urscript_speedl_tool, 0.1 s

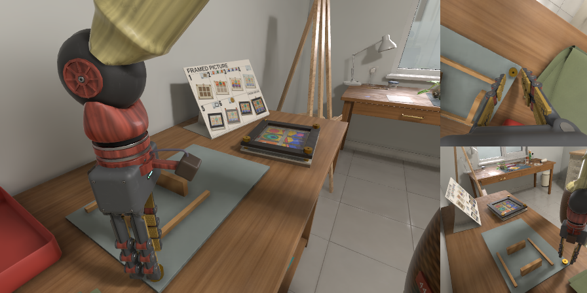R -117 310 248, 1 100 0, -6 0 -100, 38. Base. Camera 1218, -1 44 90, 100 1 0

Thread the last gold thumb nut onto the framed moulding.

speedl(in_tool([0.001, 0.000, 0.008, 0.01, -0.01, -0.02]), a=5)
rq_move(182)
set_base([0.000, 0.000, 0.00])
